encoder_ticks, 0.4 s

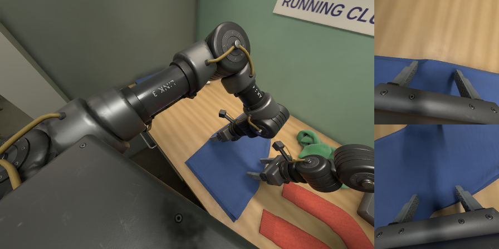R joints 90 34 -115 125 -39 -21 -81, 441 -96 896, 18 47 -87, 94 -35 0, 82. L joints 103 -15 -133 88 -74 8 77, 516 102 895, 17 47 -87, 94 -35 0, 82. Torso joints 753. Base. Head 32 52. Camera 115 39 1444, 53 32 -78, 52 -85 0
3076,2438,744,3466,1606,1812,1130,82,3214,1881,531,3051,1208,2142,2929,82,753,0,0,2048,2407,2635

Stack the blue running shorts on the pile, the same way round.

3076,2439,745,3465,1605,1813,1129,79,3215,1881,531,3053,1208,2140,2931,82,753,0,0,2048,2406,2635
